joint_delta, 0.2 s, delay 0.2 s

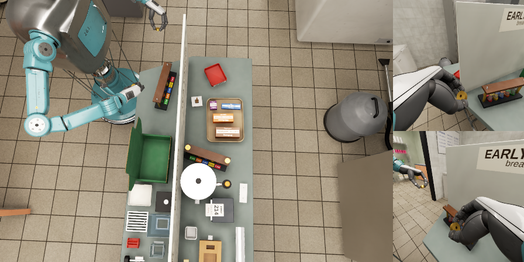R joints 39 76 -56 119 107 -35 4, 362 -201 236, -28 56 -78, 88 47 2, 18, tips 15 29 124, 23 61 125, 6 64 125. L joints 68 69 -94 137 20 -44 112, 392 150 234, 6 -60 -80, -99 -11 1, 18, tips 15 -29 124, 23 -62 125, 6 -63 125. Torso joints 409. Base. Camera 793 -668 1504, -5 24 -97, 97 23 0

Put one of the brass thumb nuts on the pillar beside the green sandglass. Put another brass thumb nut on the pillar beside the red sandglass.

R517427529408565389292485t501509498i499496499m501495499 L549258501433563187533485t500486496i499507498m500508497 B500500500
